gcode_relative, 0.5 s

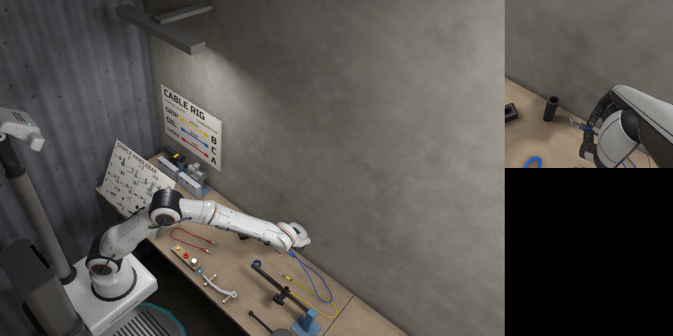R 634 -389 131, 1 15 -99, 100 -1 1, 0, tips 24 53 154, 26 79 156, 9 64 89, -14 61 80, -32 59 72. Base. Camera -222 -851 1439, 58 46 -68, 67 -74 8

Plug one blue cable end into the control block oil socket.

G91 G1 X-26.6 Y40.6 Z130.6 A2.3 B0.5 C-6.5 S0.6
